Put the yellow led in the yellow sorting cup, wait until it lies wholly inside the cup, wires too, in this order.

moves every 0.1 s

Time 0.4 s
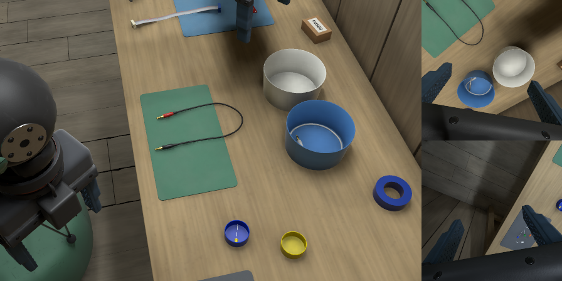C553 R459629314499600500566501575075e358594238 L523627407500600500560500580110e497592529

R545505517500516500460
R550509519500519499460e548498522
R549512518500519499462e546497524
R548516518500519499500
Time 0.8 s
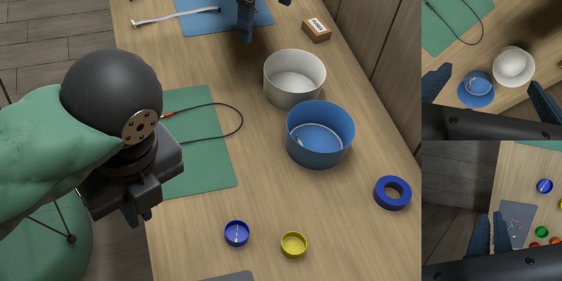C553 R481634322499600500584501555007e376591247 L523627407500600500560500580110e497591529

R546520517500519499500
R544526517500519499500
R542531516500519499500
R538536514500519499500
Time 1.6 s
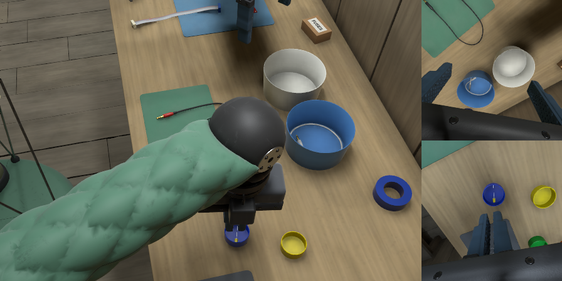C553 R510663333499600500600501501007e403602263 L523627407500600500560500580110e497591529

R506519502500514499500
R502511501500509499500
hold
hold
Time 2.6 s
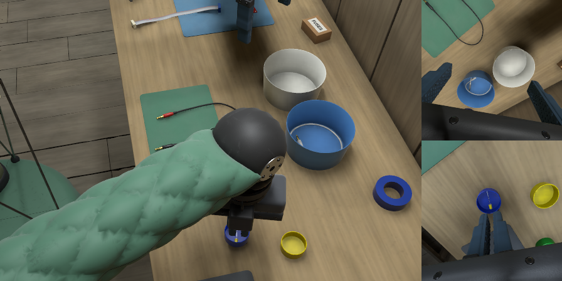C553 R511667333500600500600500490007e405604264 L523627407500600500560500580110e497591529

hold
R499504505
R499510510
R499512510500501500500
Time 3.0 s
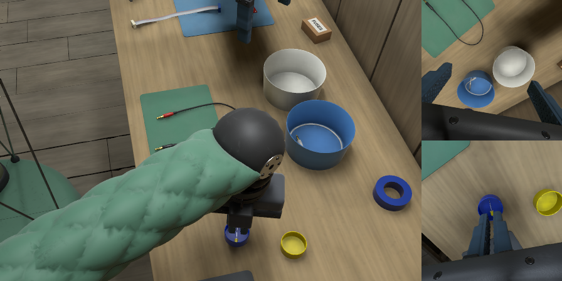C553 R512670336500600500600500490007e406605265 L523627407500600500560500580110e497591529

R499510507
R498509503
R498510501
R498510500
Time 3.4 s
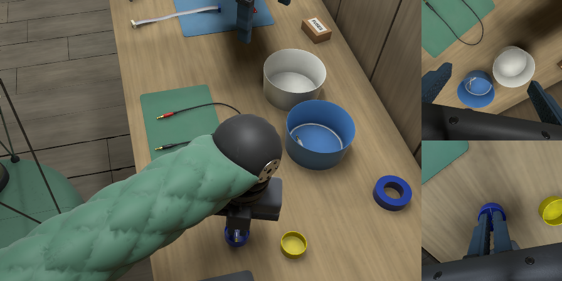C553 R511675337500600500599500489007e407608265 L523627407500600500560500580110e497591529

R498509500
R499507500
R499504499
R499501500
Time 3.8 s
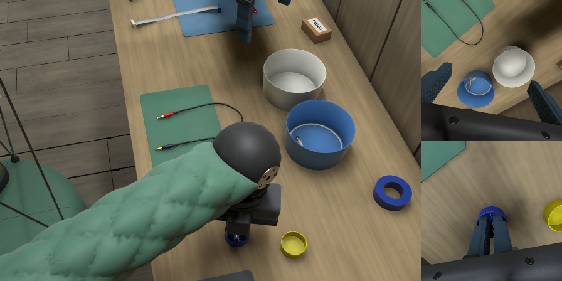C553 R511678337500600500599500489007e407610265 L523627407500600500560500580110e497591529

hold
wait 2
R499499499499500500493
hold
hold
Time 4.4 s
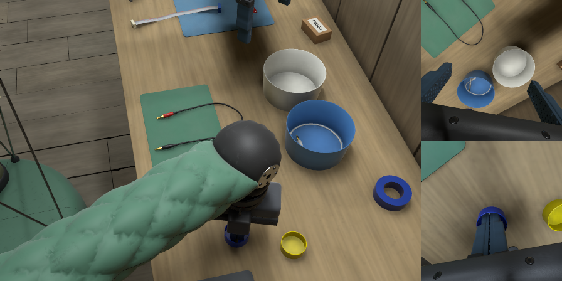C553 R512678337500600499599500489000e407609266 L523627407500600500560500580110e497591529

hold
R498497500
R498494500
R499488500
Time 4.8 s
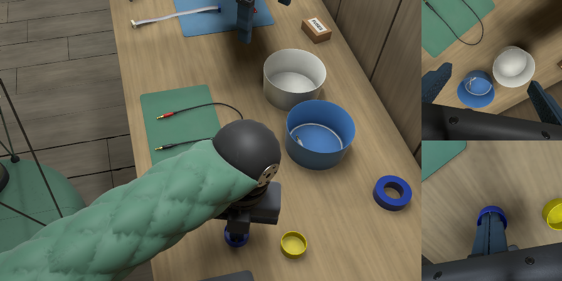C553 R511677337500600499599500489000e407609266 L523627407500600500560500580110e497591529

R499483500
R500482500
R503484499
R510486496
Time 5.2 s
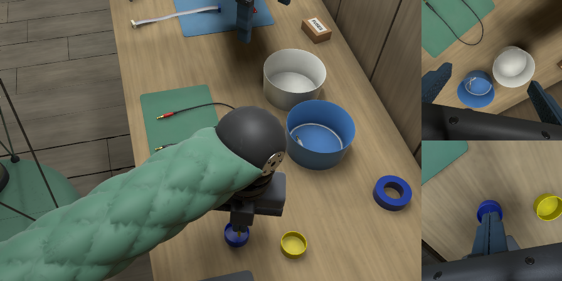C553 R513671337500600499599500490000e407606266 L523627407500600500560500580110e497591529

R520487493
R528490490
R532495488
R530499489
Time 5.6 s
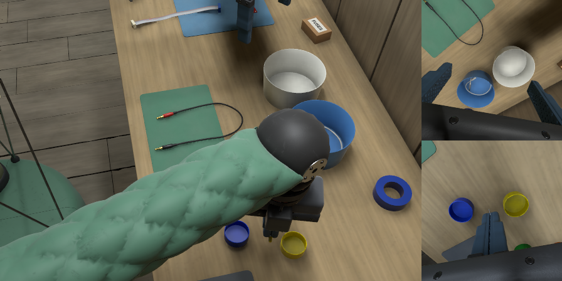C553 R525668332499600500599501489000e413606272 L523627407500600500560500580110e497591529

R525502491e518507519
R518504493
R511504495
R506503498
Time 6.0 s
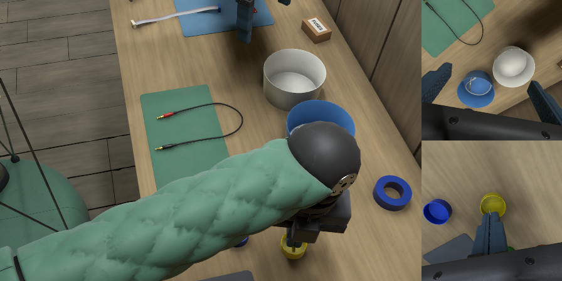C553 R533670330499600499599501489000e417607276 L523627407500600500560500580110e497591529

hold
hold
hold
R499503503
R499508506500501499500
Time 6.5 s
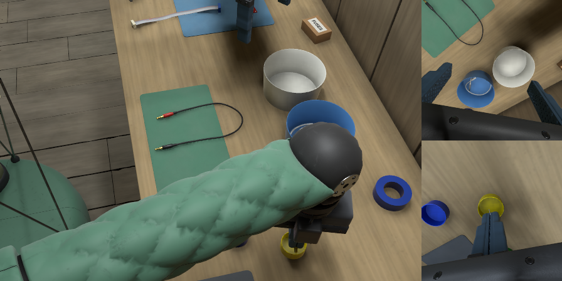C553 R533671330500600499599500489000e418608277 L523627407500600500560500580110e497591529

R499510505
R499509502
R499509500
R498508500
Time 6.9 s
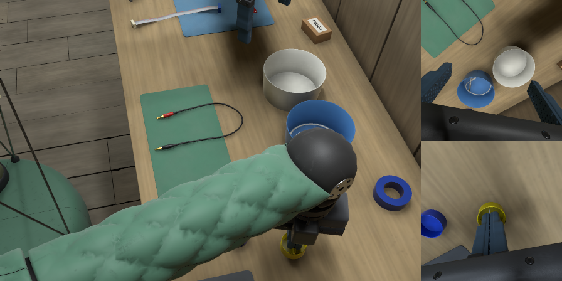C553 R534676332500600499599500489000e419611277 L523627407500600500560500580110e497591529

R498506500
R499504500
hold
hold
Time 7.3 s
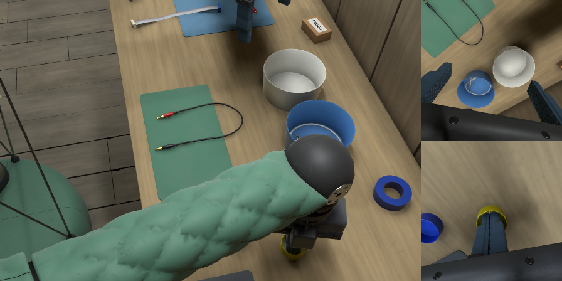C553 R534678332500600499599500489000e419612277 L523627407500600500560500580110e497591529

hold
R498499500501500500510
R498499500501500500508
hold
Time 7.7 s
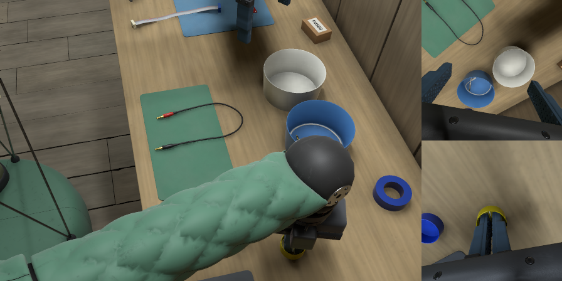C553 R534678332500600500599500489006e419612277 L523627407500600500560500580110e497591529

hold
R499496500
R499492500
R498486500
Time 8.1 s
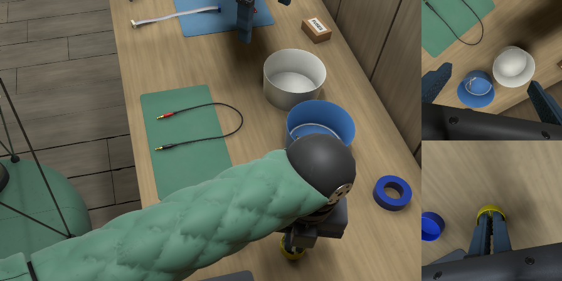C553 R534677332500600500599500489006e419612277 L523627407500600500560500580110e497591529

R498480500
R499472499
R499465497
R498459496500500500540
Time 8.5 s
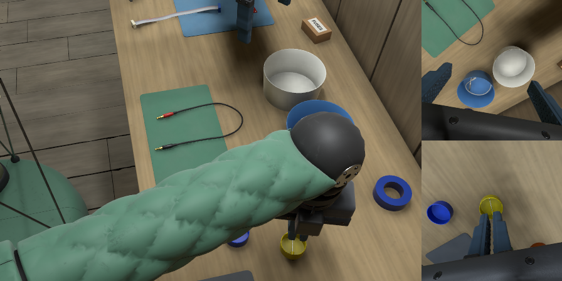C553 R534665331500600500599500489006e418606277 L523627407500600500560500580110e497591529

R498457495500500500540
R498460494500500500540
R498470495500500500540
R498482497500500500524
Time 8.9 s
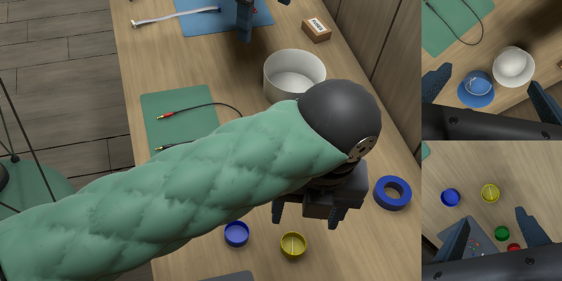C553 R533650329500600500599500489071e416599278 L523627407500600500560500580110e497591529

R499491499
hold
hold
hold
